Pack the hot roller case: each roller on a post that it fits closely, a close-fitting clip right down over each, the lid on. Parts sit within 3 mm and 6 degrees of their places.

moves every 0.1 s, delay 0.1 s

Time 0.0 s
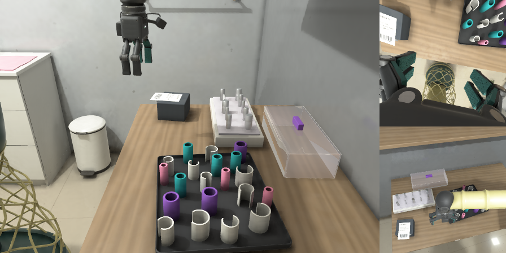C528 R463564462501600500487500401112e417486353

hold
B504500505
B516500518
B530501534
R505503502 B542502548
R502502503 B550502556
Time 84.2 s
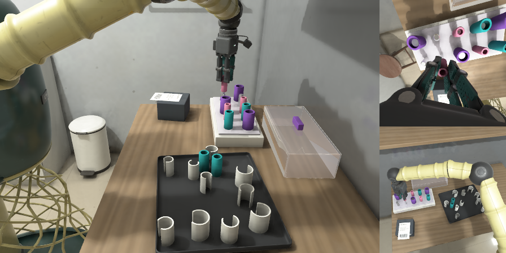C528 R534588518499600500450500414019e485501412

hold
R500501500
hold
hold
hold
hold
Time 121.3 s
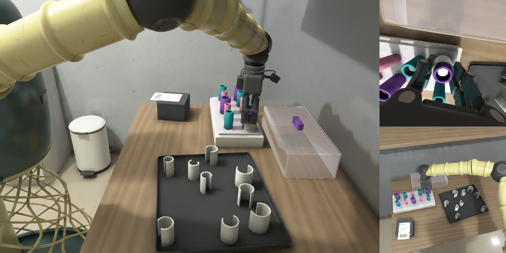C528 R550606473500600500483500401042e487508378

R499501500500500500509
hold
hold
R500498500
R500493500
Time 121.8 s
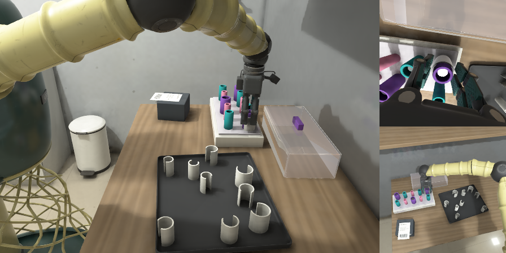C528 R550607472500600500483500401052e487508378

R500486500
R500479501e495489500
R498476499e494487498
R488476492500498500500e490484487
R475480482500496500491
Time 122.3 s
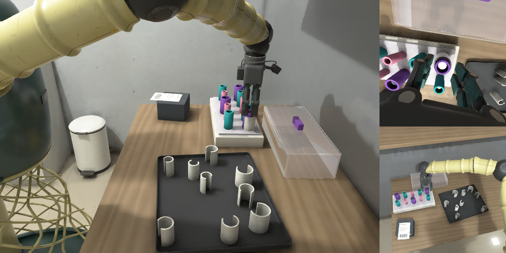C528 R549597472500600500483500401052e486504377

R465487473500494500500
R459494469500491501500
R456499468500490501500
R456500467500489501500
R455500467500489501500
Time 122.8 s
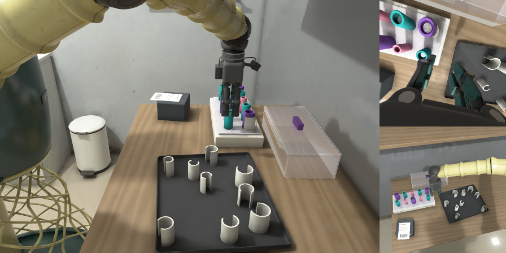C528 R531593459501600500496500400042e477497358

R456500467499490501500e478495460
R456500467499490501500e477496462
R456500467499489501500e476499460
R456500467500489501500
R456503467500490501500
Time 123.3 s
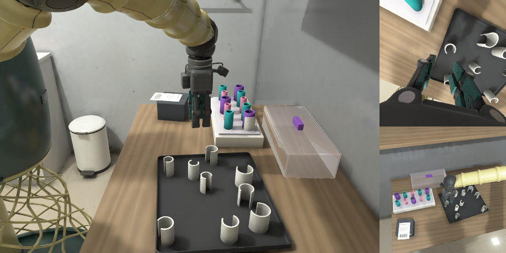C528 R505593439501600500518500402043e464495336

R459511469499490501500
R463520473499490501500
R473529481499491501500
R484533489500492501500
R493527495500495501500
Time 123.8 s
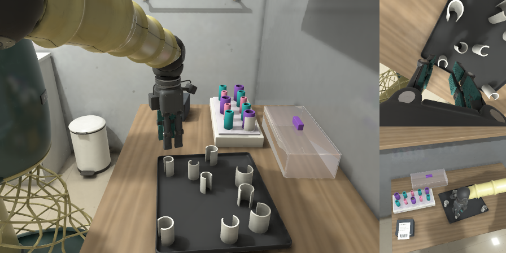C528 R486603425500600500535500406043e454501318

R498517498
R499508500
hold
hold
R500500500
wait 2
R499510501
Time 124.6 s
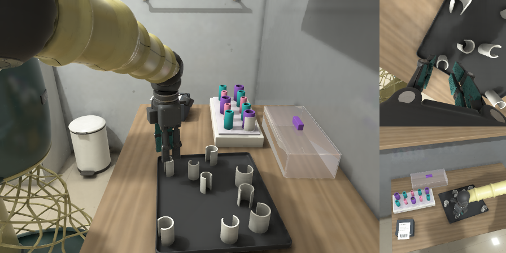C528 R485609424500600500538500408043e456505317

R499520501
R500521501
R500515500
R499507500
hold
